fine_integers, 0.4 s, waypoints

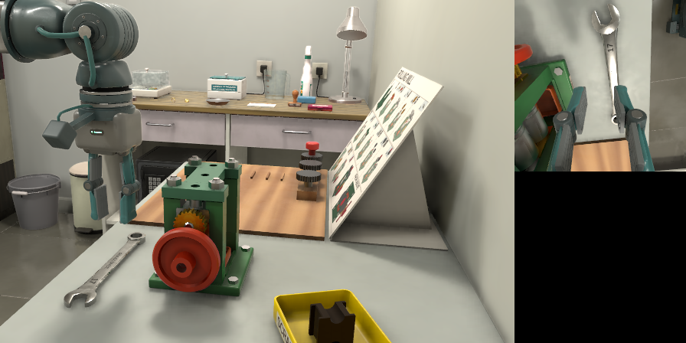R 661 8 101, 0 0 -100, -99 13 0, 30. Base. Camera 931 -569 336, -13 95 -28, 99 14 3
66136,765,10115,-20739,23562,-22,2985,0,0,0

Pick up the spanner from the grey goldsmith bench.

64185,1267,3144,-21801,22590,-22,2985,-1,1,0
